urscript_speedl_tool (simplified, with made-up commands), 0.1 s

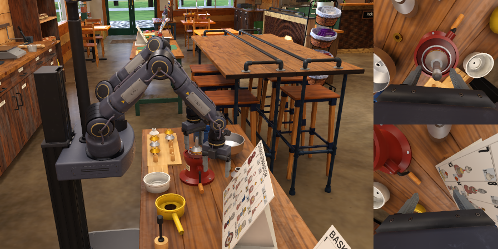R 112 720 1289, 0 100 0, 86 0 -51, 89. L 24 697 1505, 0 100 0, -80 0 -60, 72. Base. Camera 1602, -1 37 93, 100 2 0

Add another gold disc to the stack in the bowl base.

right: speedl(in_tool([0.000, 0.000, 0.000, 0.00, 0.00, 0.00]), a=5)
right: rq_move(49)
left: speedl(in_tool([-0.226, 0.025, 0.008, 0.00, 0.00, 0.00]), a=5)
left: rq_move(88)
set_base([0.000, 0.000, 0.00])
